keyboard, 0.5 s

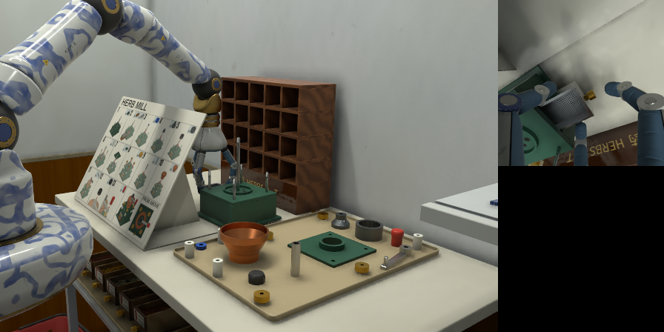R -95 340 1213, 2 100 -2, 36 1 93, 76, tips 0 -46 147, 39 23 146, -40 23 147. Base. Camera 1219, 0 23 97, 100 -1 0

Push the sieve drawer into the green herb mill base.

> a24 f4 w53 k1 q4
